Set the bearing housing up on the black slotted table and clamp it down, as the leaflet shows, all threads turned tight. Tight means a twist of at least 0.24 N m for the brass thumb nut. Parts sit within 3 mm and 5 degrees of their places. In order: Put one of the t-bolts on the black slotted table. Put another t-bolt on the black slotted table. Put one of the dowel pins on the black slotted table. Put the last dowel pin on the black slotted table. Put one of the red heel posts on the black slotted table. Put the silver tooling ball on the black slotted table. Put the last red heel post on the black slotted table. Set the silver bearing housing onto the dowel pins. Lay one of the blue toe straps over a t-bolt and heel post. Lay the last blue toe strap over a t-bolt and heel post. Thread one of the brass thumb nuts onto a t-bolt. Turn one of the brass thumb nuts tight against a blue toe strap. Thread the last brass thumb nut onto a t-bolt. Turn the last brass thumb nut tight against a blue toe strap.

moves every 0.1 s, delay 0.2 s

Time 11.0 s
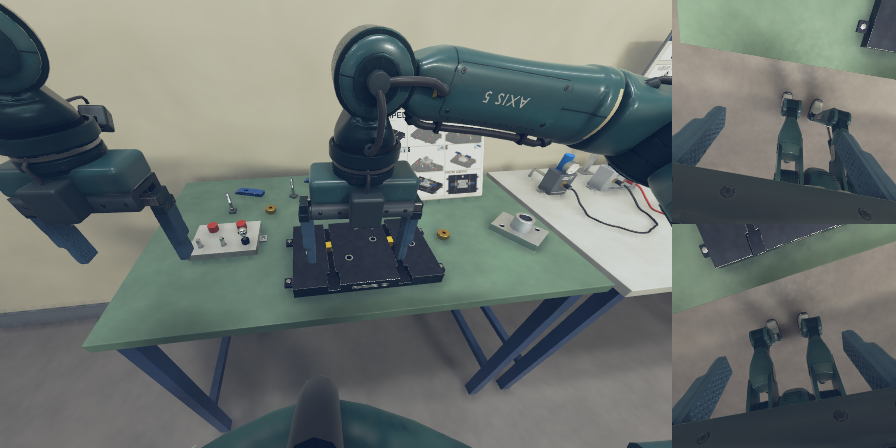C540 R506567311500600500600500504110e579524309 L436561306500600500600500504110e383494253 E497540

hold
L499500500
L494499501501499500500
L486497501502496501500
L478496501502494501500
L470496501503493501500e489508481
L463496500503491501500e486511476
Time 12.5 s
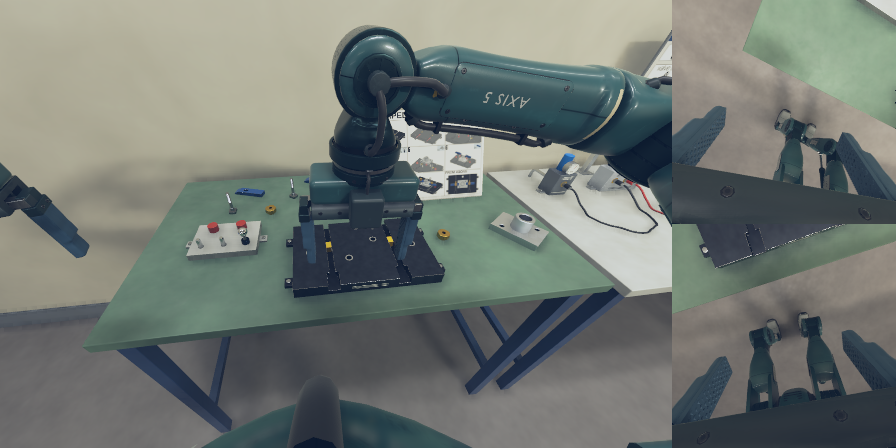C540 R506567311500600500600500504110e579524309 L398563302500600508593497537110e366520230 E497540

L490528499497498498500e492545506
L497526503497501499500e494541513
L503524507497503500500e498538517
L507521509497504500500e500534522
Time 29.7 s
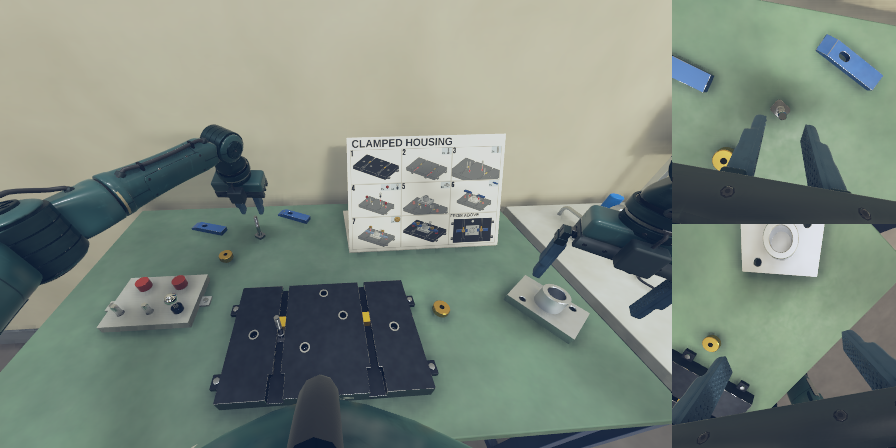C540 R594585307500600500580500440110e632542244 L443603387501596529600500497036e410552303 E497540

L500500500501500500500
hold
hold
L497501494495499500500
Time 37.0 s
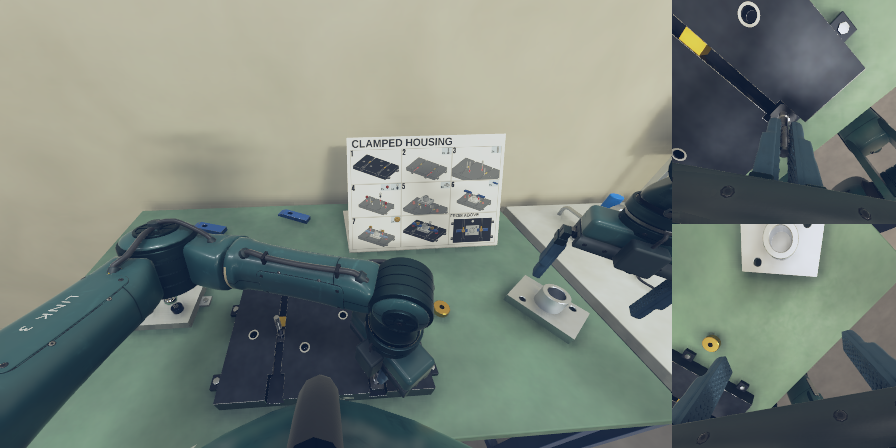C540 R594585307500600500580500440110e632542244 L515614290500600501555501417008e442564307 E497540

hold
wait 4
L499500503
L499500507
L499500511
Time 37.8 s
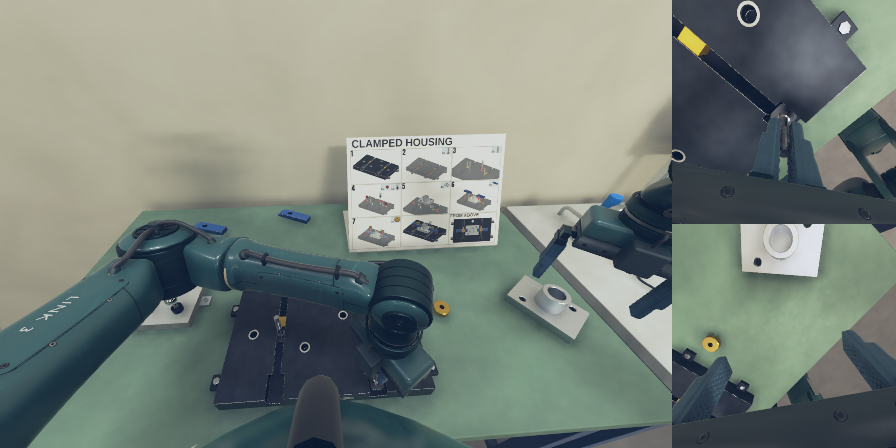C540 R594585307500600500580500440110e632542244 L515615291500600501555501417008e442564307 E497540

L499500513
L499500515
L499500517
L499500519
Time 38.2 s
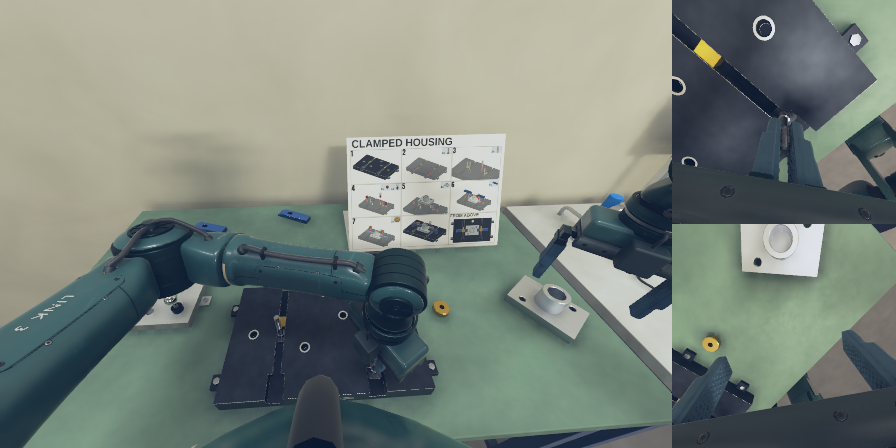C540 R594585307500600500580500440110e632542244 L515614295500600500555500417008e441563307 E497540

L499500521
L499500522
L499500521
L499500518
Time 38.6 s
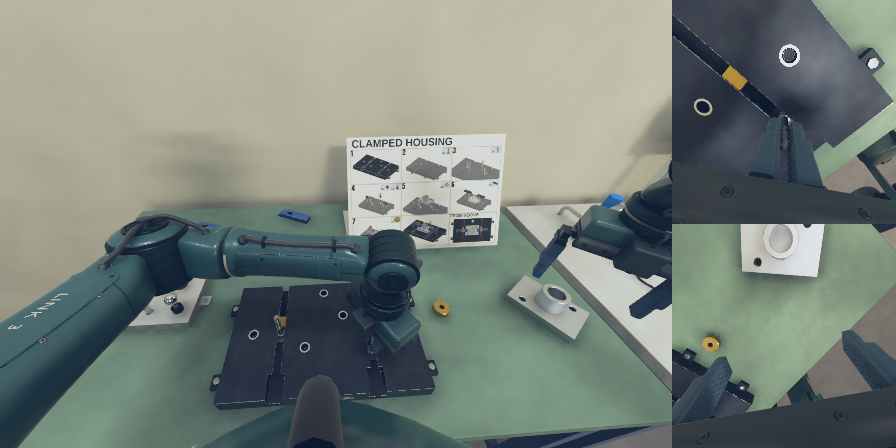C540 R594585307500600500580500440110e632542244 L514614305500600500555500417008e440562307 E497540

L499500516
L499500512
L499500508
L500500505
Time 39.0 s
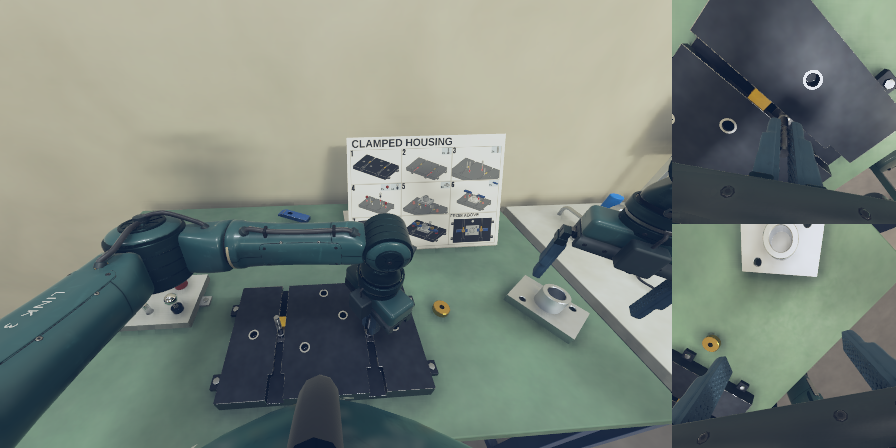C540 R594585307500600500580500440110e632542244 L514614311500600500555500417008e439561308 E497540

L500500504
hold
hold
L500500501501500500515
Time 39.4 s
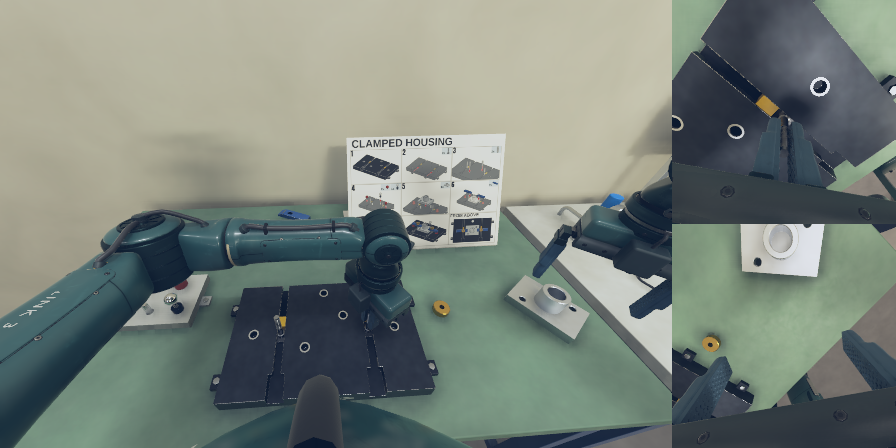C540 R594585307500600500580500440110e632542244 L514614313500600500555500417008e439561308 E497540

hold
hold
hold
L500499500
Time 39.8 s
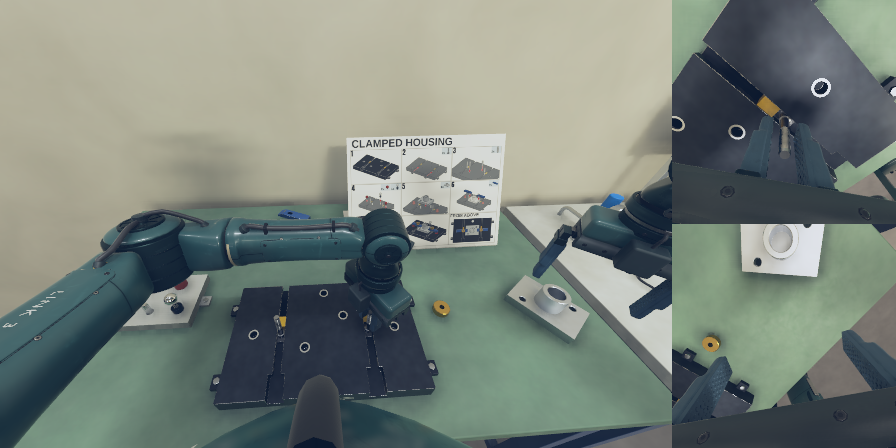C540 R594585307500600500580500440110e632542244 L514614313500600501555501417023e439561308 E497540

L500492500
L499482500
L493473501
L484469501
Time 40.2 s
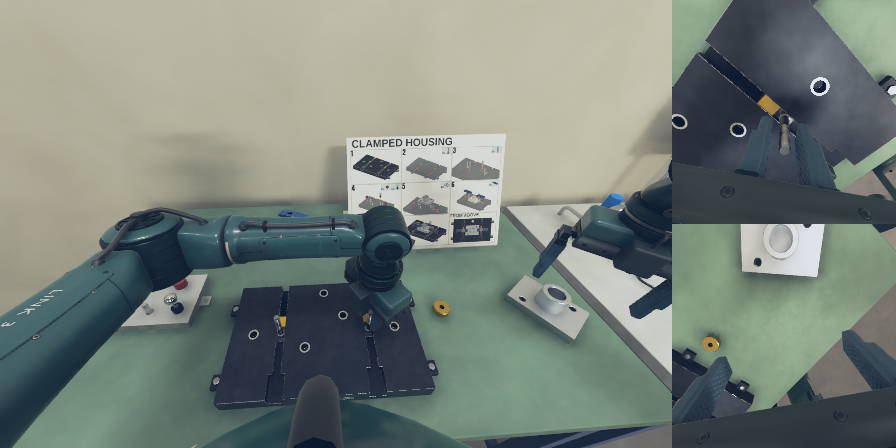C540 R594585307500600500580500440110e632542244 L514612313500600501555501417023e439560308 E497540

L469476502
L455487504499500500500e457491496
L447495504
L445498504
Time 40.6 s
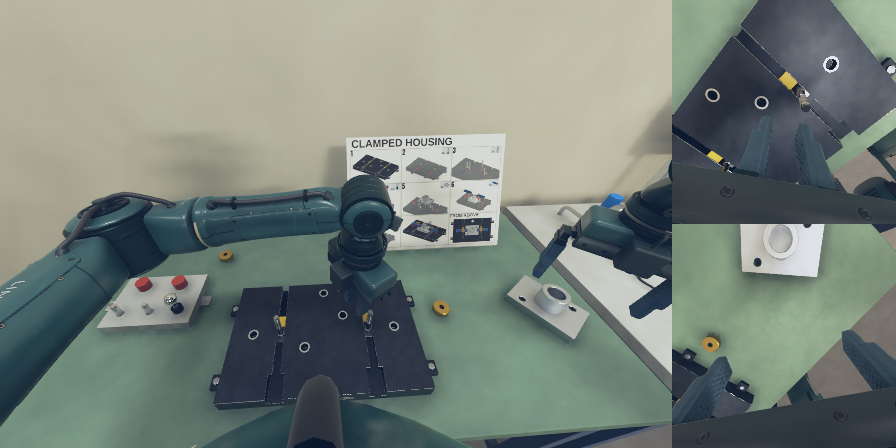C540 R594585307500600500580500440110e631542244 L504601314500600501555501417023e432555308 E497540

L446500503
L446501504
L446500504
L447500504500500500512
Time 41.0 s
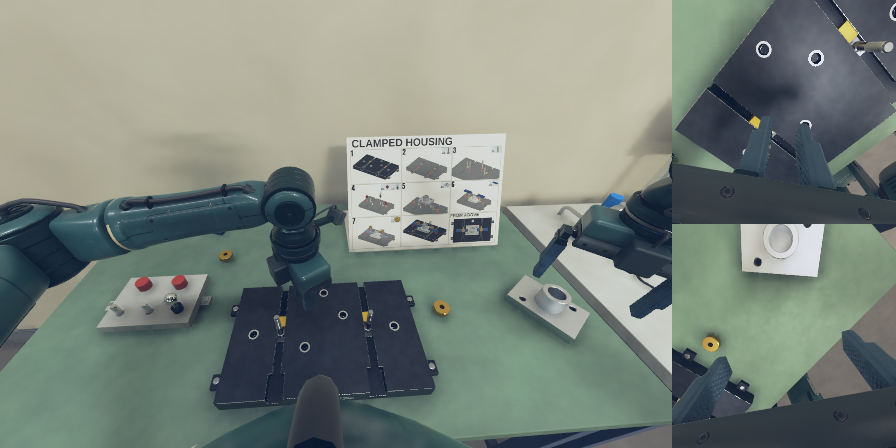C540 R594585307500600500580500440110e632542244 L481600316500600500555500417023e410554303 E497540

L447501504
L446502504e462493468
L446502504
L447501504
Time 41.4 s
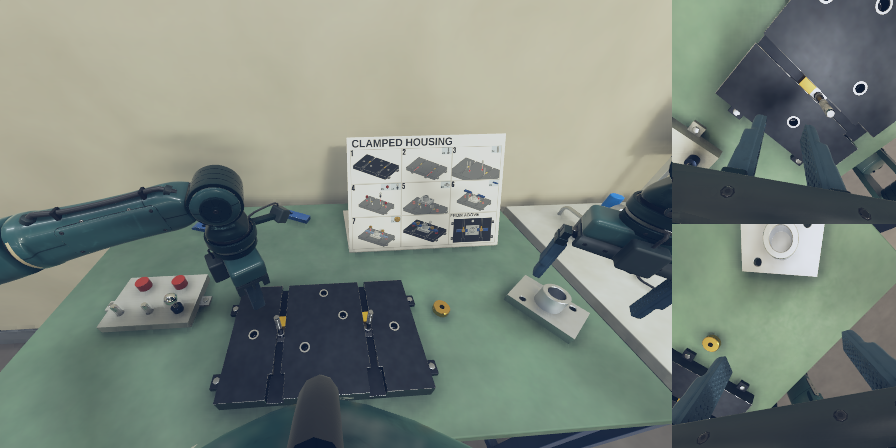C540 R594585307500600500580500440110e632542244 L458600318501600501555500417035e391554291 E497540

L447502503
L446502504
L446503504
L446503504
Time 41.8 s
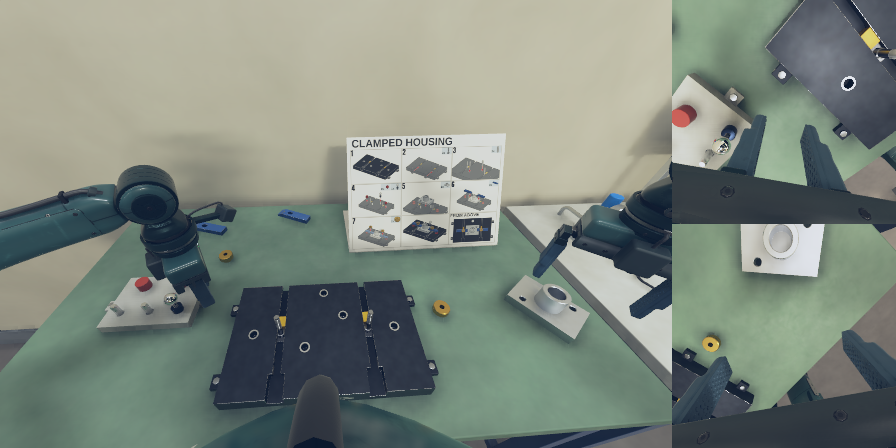C540 R594585307500600500580500440110e632542244 L435601320501600500555500416035e376551276 E497540

L446504504
L447505504
L447506504
L447508504
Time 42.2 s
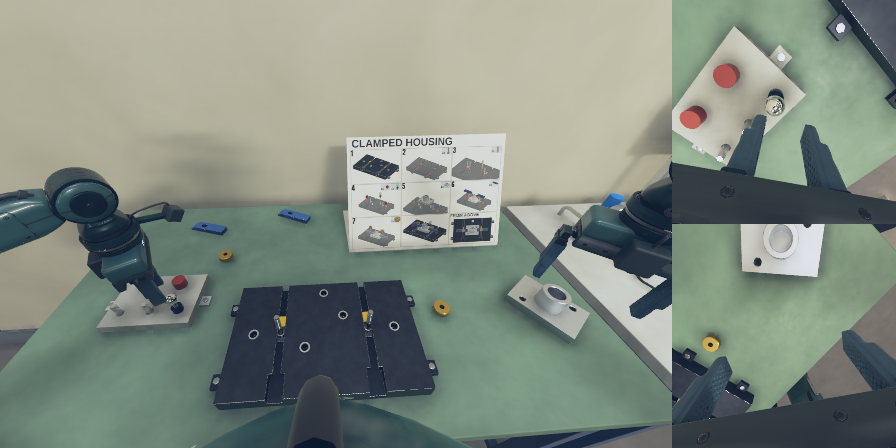C540 R594585307500600500580500440110e632542244 L412603322501600500555500417035e368550262 E497540

L451511503500501501500
L457514503
L471517502
L484516501e499498497
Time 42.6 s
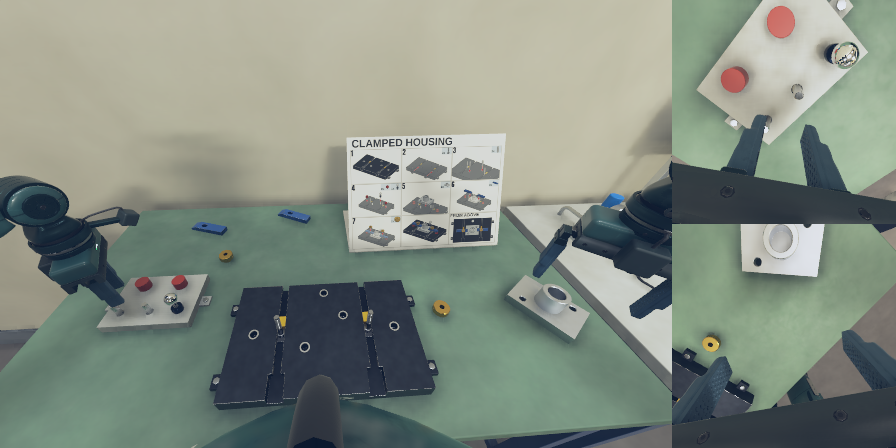C540 R594585307500600500580500440110e632542244 L390607323500600500554500416035e365549253 E497540

L494510500
hold
hold
hold
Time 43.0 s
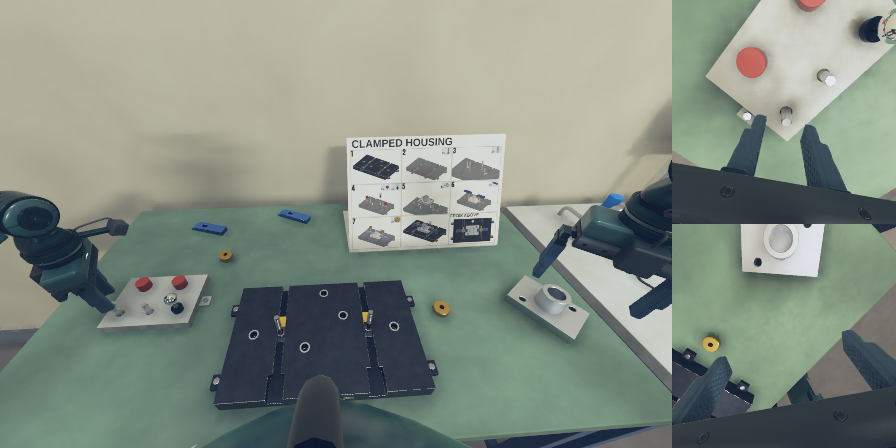C540 R594585307500600500580500440110e632542244 L384612324500600500554500416035e365549252 E497540

L501505499500499500500
L502511498
L502516499
L501517500
L500515500
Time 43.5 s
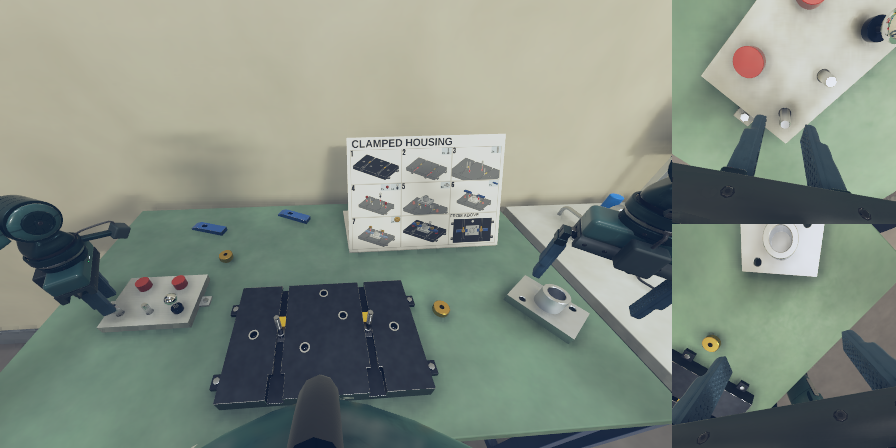C540 R594585307500600500580500440110e632542244 L384615323500600500555500417035e365550252 E497540

L499511500
hold
hold
hold
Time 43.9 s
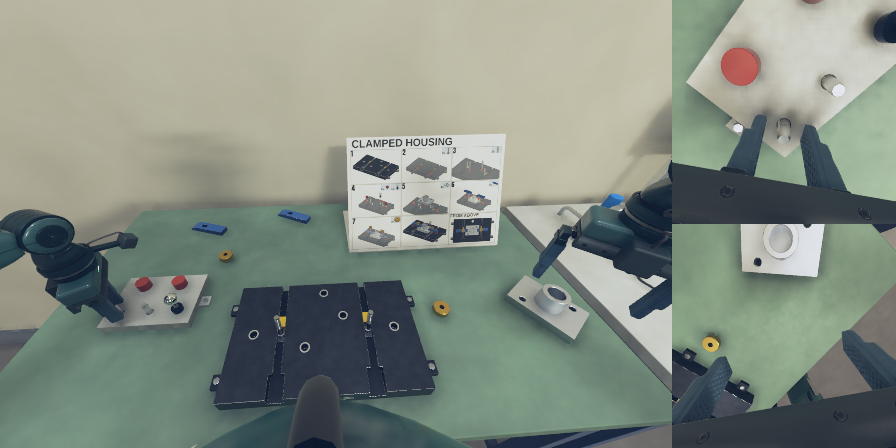C540 R594585307500600500580500440110e632542244 L384620323500600500555500417035e365551252 E497540

L500500500500500500464
hold
hold
hold
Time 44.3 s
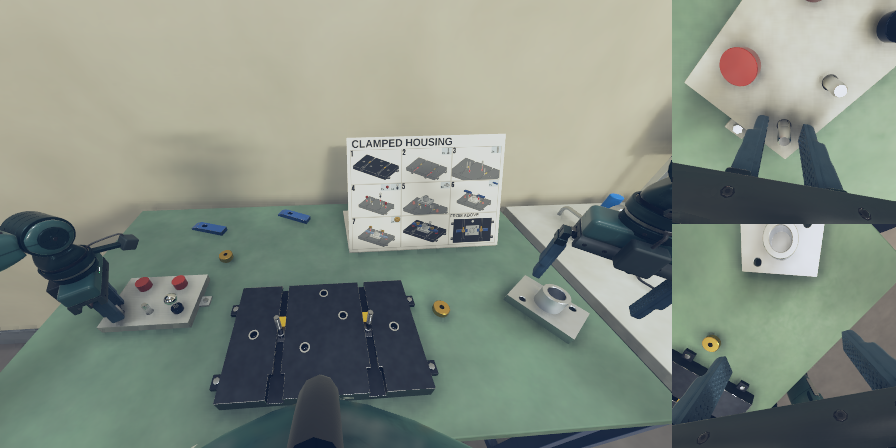C540 R594585307500600500580500440110e632542244 L384621323500600500555500417027e365551252 E497540

hold
hold
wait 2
L500491500
L502480500
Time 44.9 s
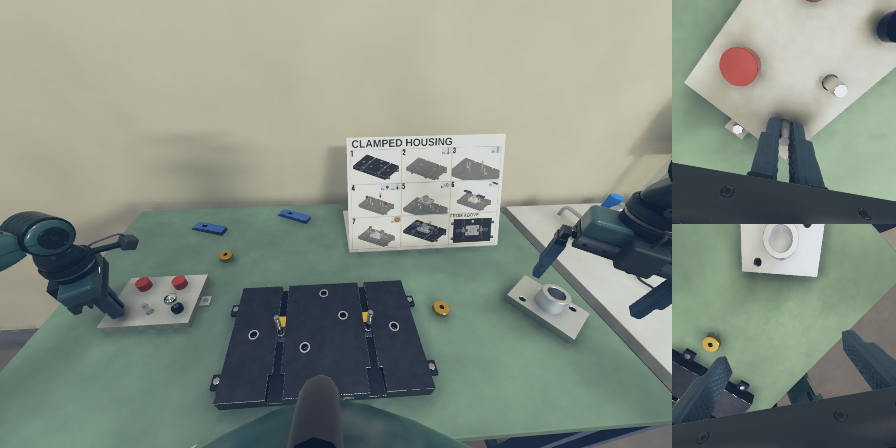C540 R594585307500600500580500440110e632542244 L384621323500600500555500416010e365551252 E497540

L508469499
L517463497
L531465495
L542471493
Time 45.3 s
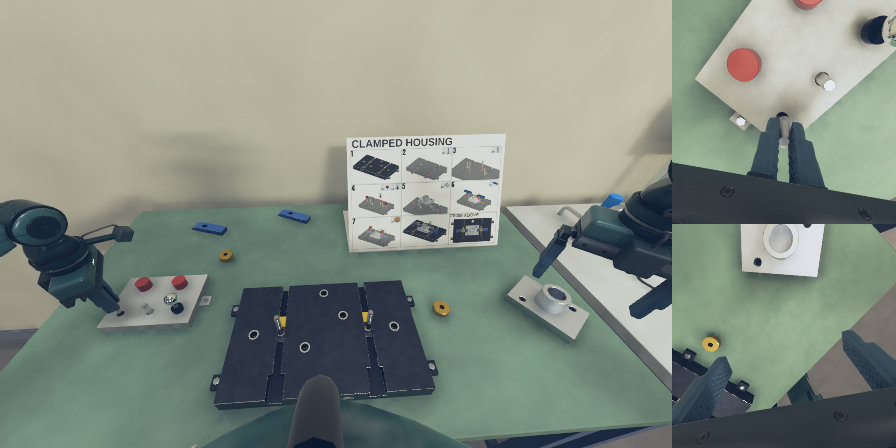C540 R594585307500600500580500440110e632542244 L386613323500600501555500416010e365549251 E497540

L549479491
L552484490
L553487490e507498522
L554489490
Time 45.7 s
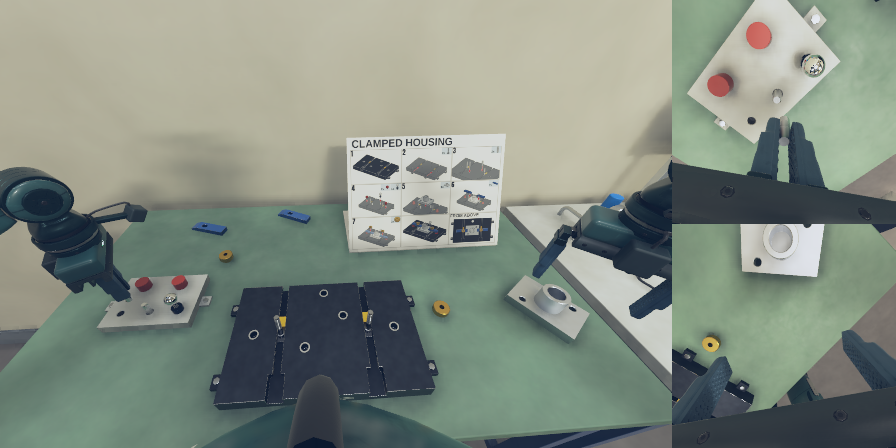C540 R594585307500600500580500440110e632542244 L402601320500600501555501416010e366548254 E497540

L554491490
L554492490
L554493491
L554495490
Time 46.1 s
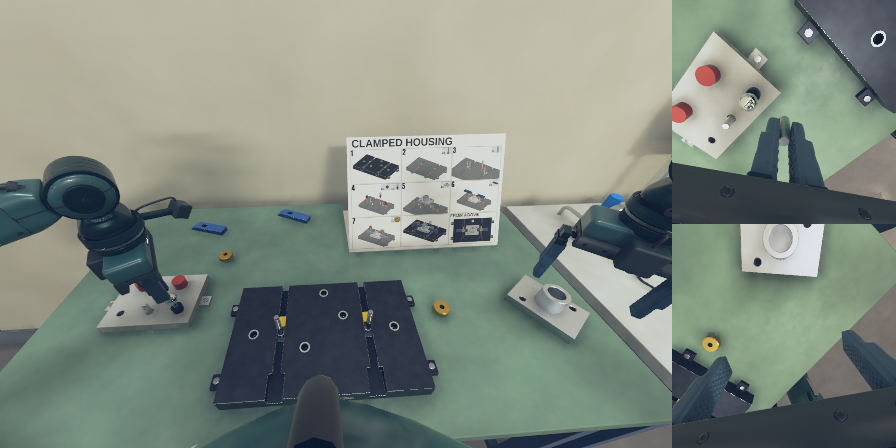C540 R594585307500600500580500440110e632542244 L425596315499600501555501416010e370548265 E497540

L555497490
L554498490e533501539
L554501489e537499538
L554505490
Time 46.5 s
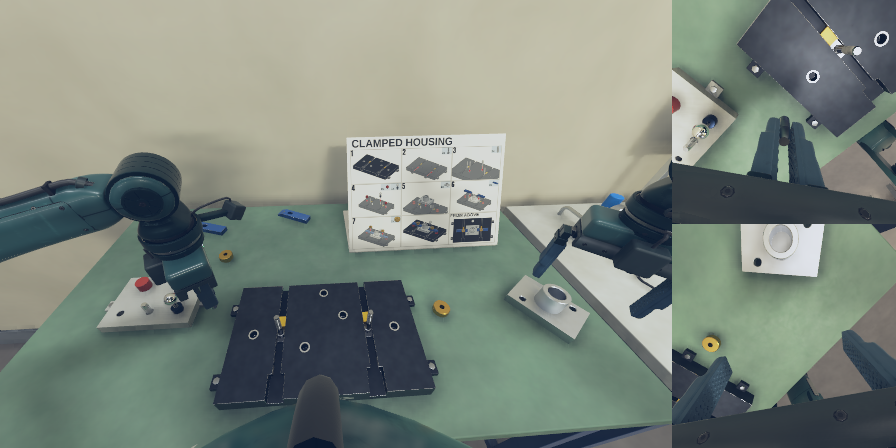C540 R594585307500600500580500440110e632542244 L448593311499600500555501416010e380550281 E497540

L552511490
L549519491
L538530492
L527536494
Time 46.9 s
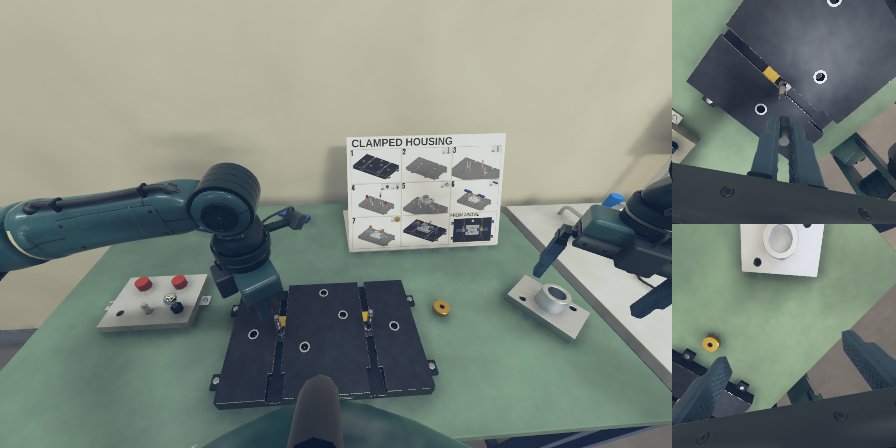C540 R594585307500600500580500440110e632542244 L471595306499600500555501416010e398550297 E497540

L514533497
L505524499
L500513500
hold
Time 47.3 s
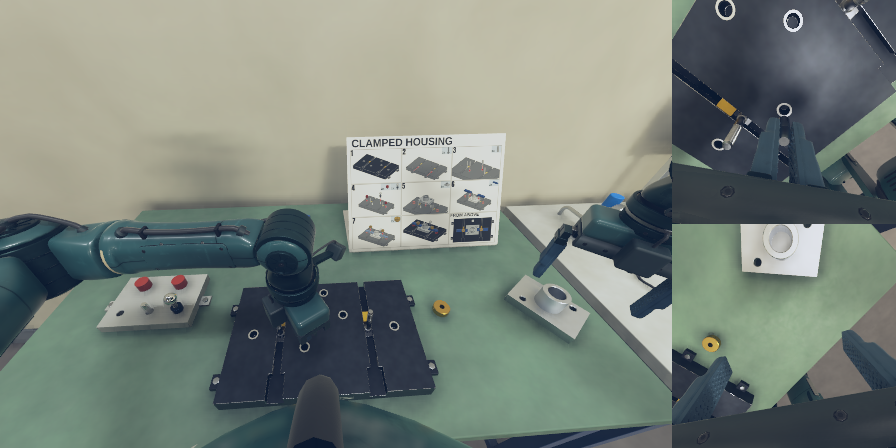C540 R594585307500600500580500440110e632542244 L484609304500600500555500416010e409559302 E497540

hold
hold
L499501499
L498502499
L498504499
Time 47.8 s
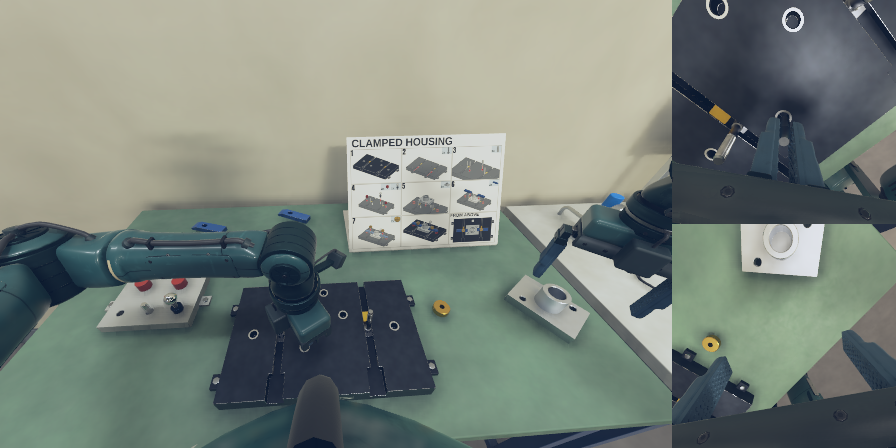C540 R594585307500600500580500440110e632542244 L484612304500600500555500416010e409560301 E497540

L499505500
L500505500
L500505500
L501505500
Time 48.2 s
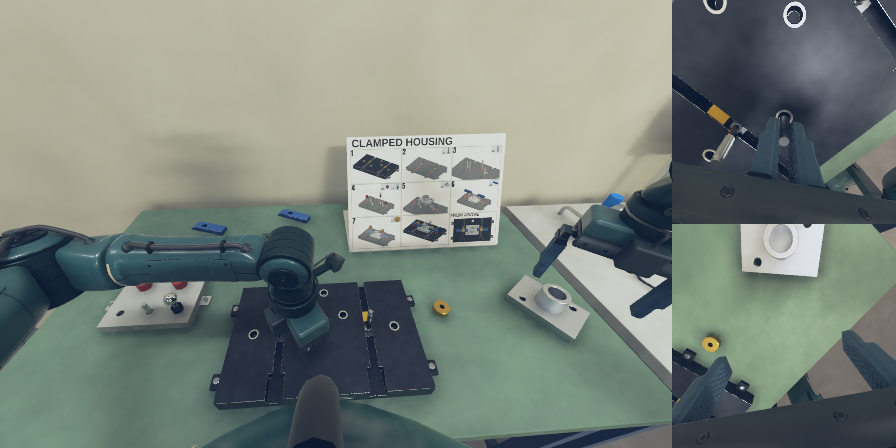C540 R594585307500600500580500440110e632542244 L483614304500600500555500417010e408561301 E497540

L500505500
L500506500
L500505500
L500505499
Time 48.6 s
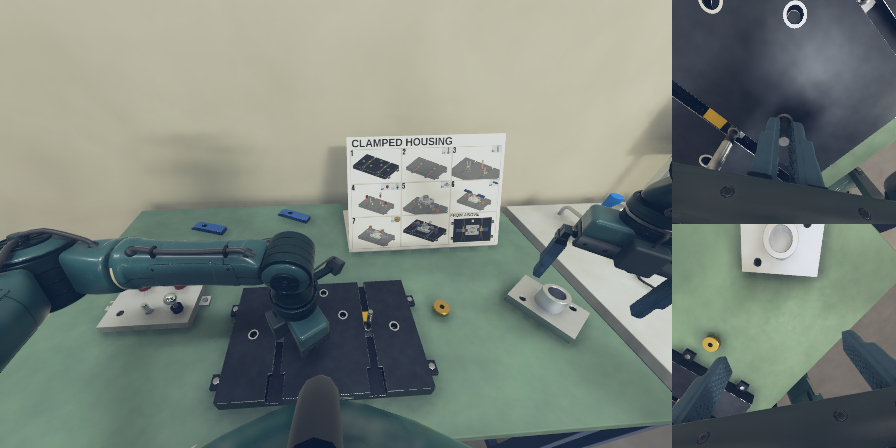C540 R594585307500600500580500440110e632542244 L483616304500600500555500417010e408562300 E497540

L500505499
L500505500
L499505500
L499506500
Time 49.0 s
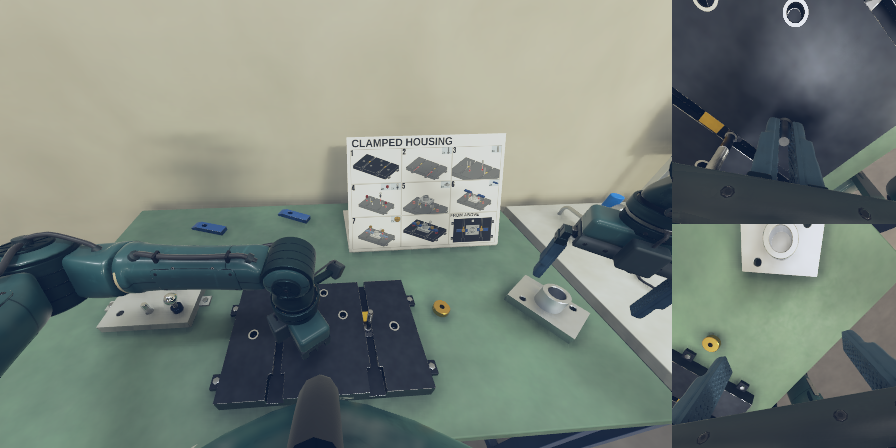C540 R594585307500600500580500440110e632542244 L483618304500600501555500417010e408563300 E497540

L500500500
hold
hold
hold
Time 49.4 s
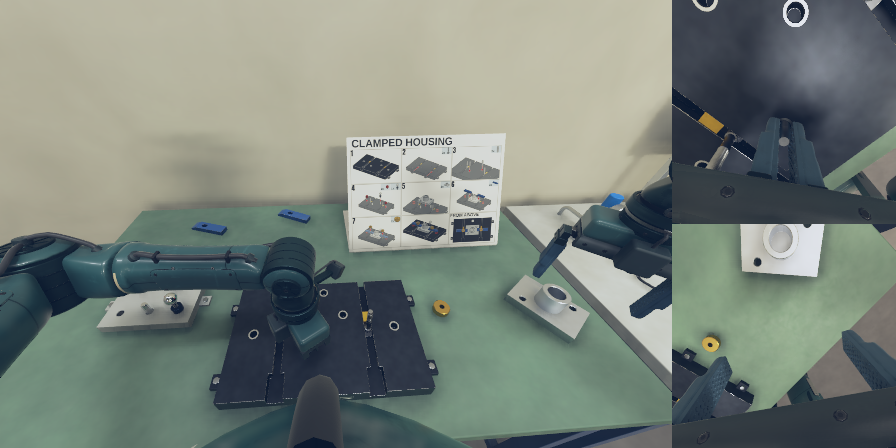C540 R594585307500600500580500440110e632542244 L483618304500600500555500416010e408564300 E497540

hold
hold
L500500500500500500515
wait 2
L499500500
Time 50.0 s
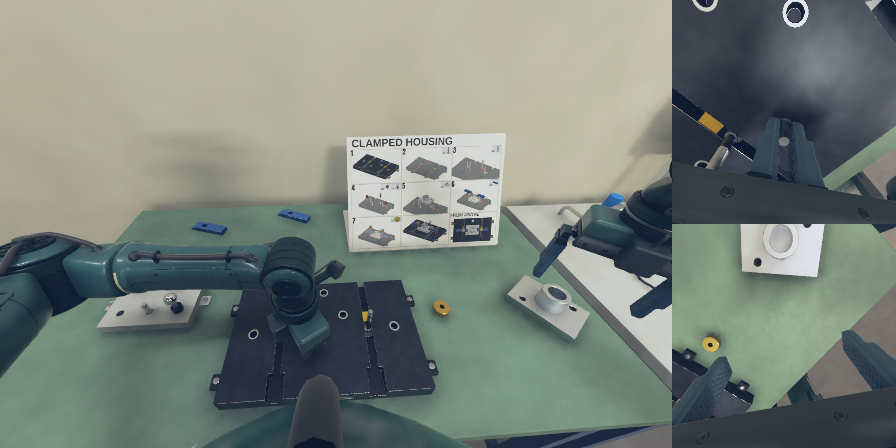C540 R594585307500600500580500440110e632542244 L483618304500600500555500416012e408564300 E497540

hold
L500494500
L500485500
L497473501
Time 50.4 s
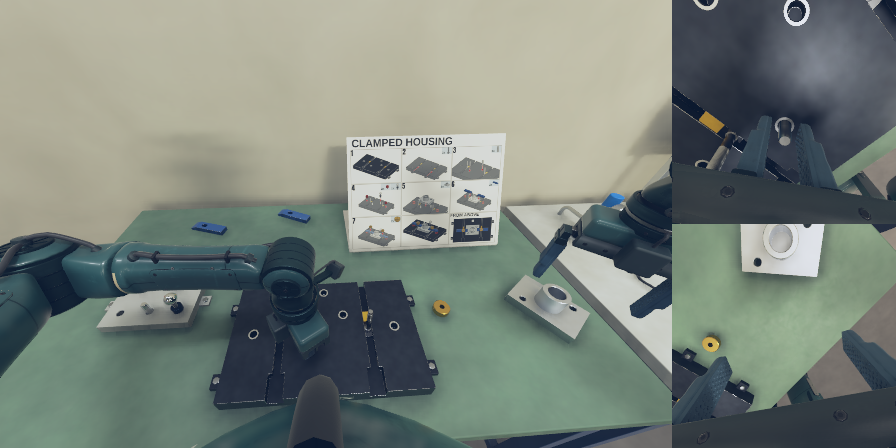C540 R594585307500600500580500440110e632542244 L483618304500600500555500417025e408564300 E497540

L492462503
L478462506
L462470509499501500500
L451482512
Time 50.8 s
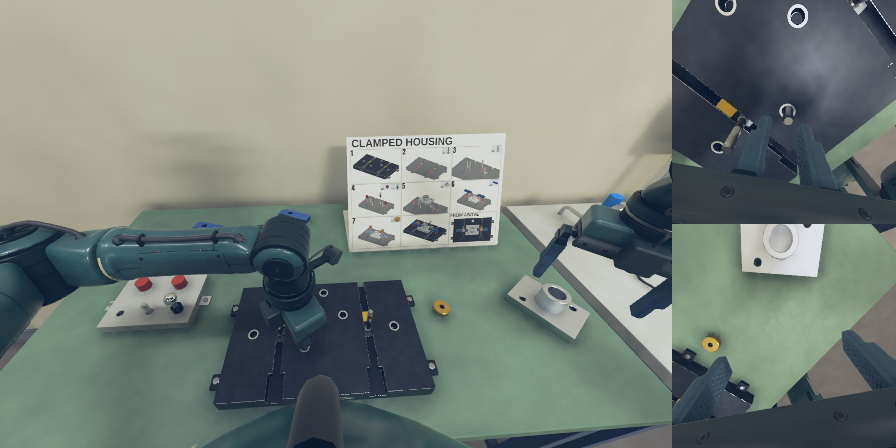C540 R594585307500600500580500440110e632542244 L482607304500600501555500416025e407558301 E497540

L446491513500500500510
L445497513
L445501513
L445503513
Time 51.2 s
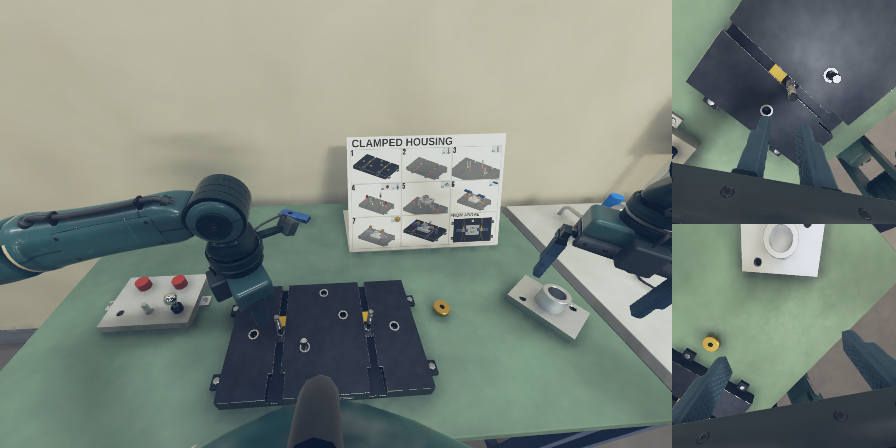C540 R594585307500600500580500440110e632542244 L462598309500600500554500416025e390553291 E497540

L445504514e474493465
L445505514e478494466
L445507513e481496467
L445509512e486497472
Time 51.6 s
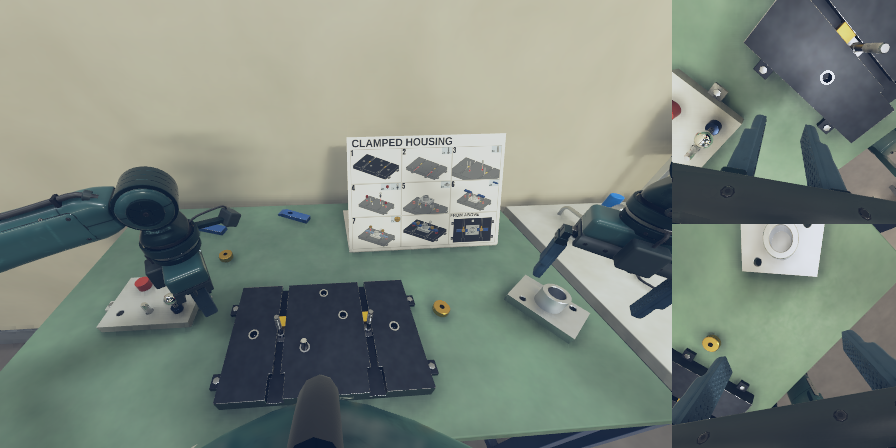C540 R594585307500600500580500440110e632542244 L439599315501600500554500416035e375551275 E497540

L446510513e489497476
L448512513
L452516511
L463519508
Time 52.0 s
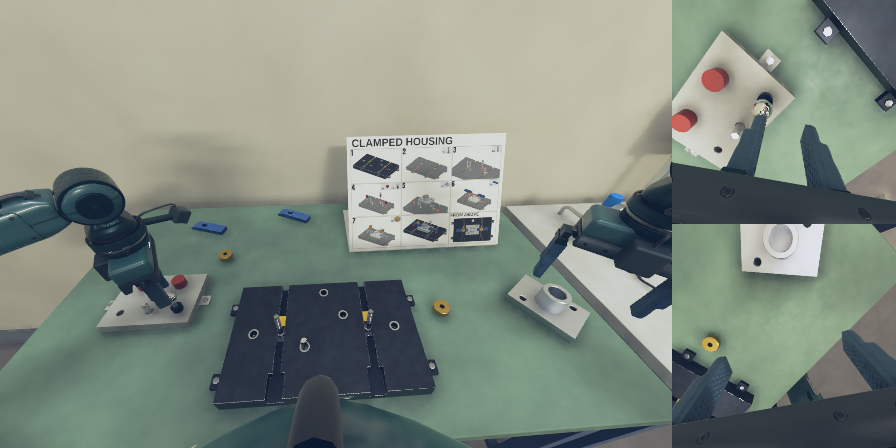C540 R594585307500600500580500440110e632542244 L415602321501600500555500416035e368549262 E497540

L479519505
L492514502
L498506501
hold
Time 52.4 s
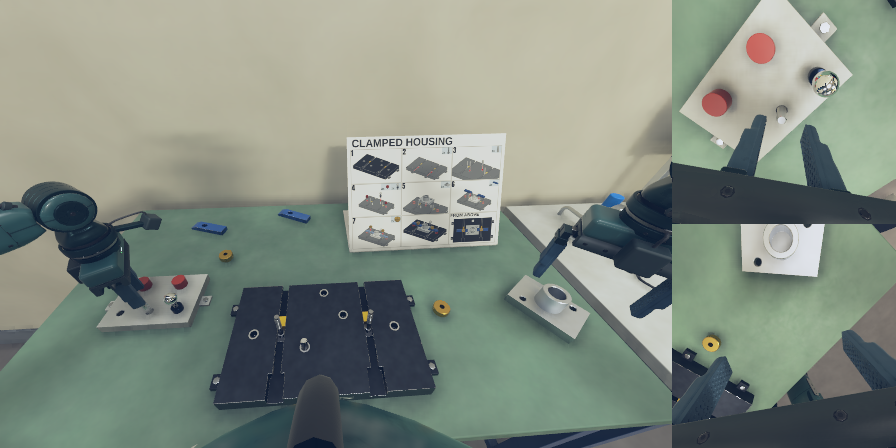C540 R594585307500600500580500440110e632542244 L400610324501600500554500416035e367550257 E497540

L500500500
hold
L501504499499500500500
L501509498
L501514499500500501500
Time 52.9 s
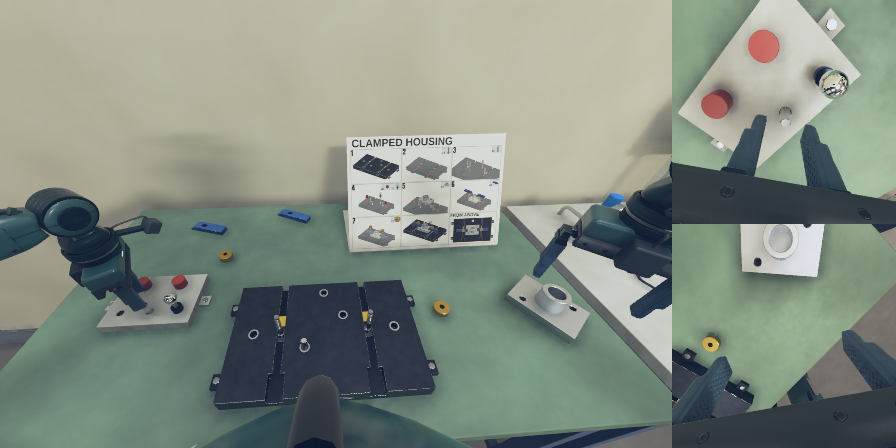C540 R594585307500600500580500440110e632542244 L399612324500600500555500416035e367551257 E497540

L500517500
L500516499500500500500
L500512500
L500507500
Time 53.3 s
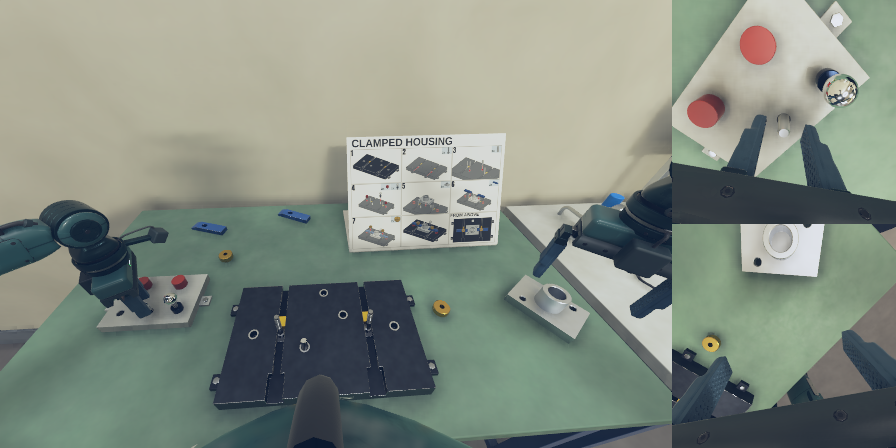C540 R594585307500600500580500440110e632542244 L399618324499600499555500416035e367552258 E497540

hold
hold
L500500500500500500464
hold
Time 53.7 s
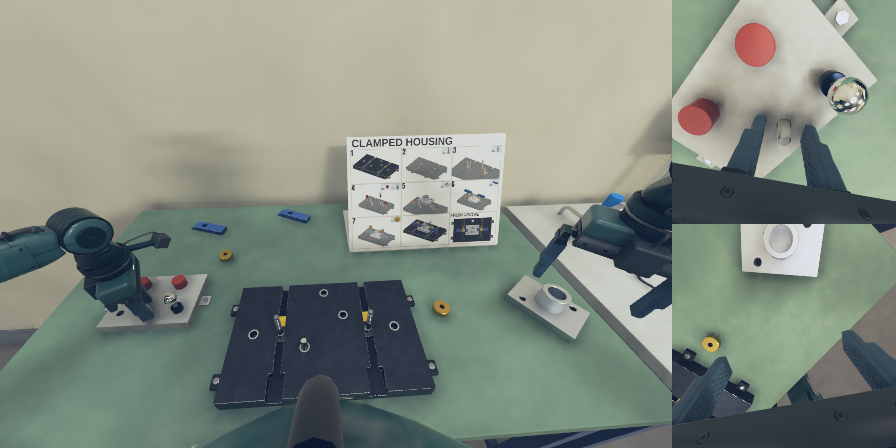C540 R594585307500600500580500440110e632542244 L399621324500600499555500416035e367553258 E497540

hold
hold
hold
hold
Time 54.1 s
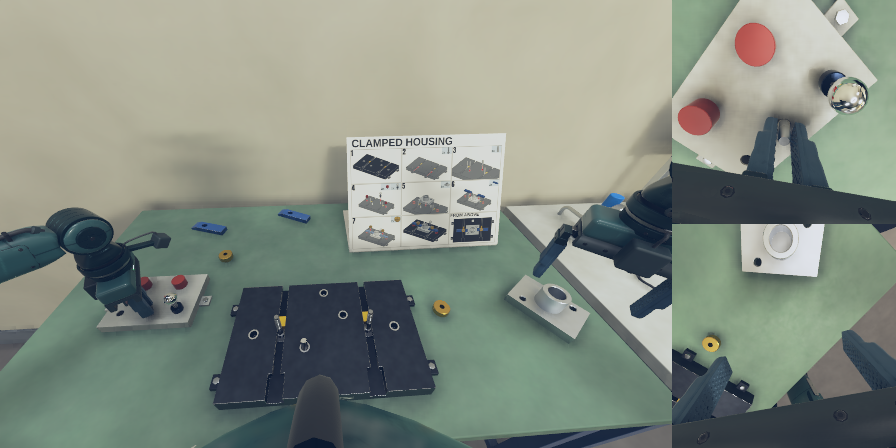C540 R594585307500600500580500440110e632542244 L399621324500600499555500416011e367553258 E497540

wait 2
L500491500
L501481500
L504469500
L509462500
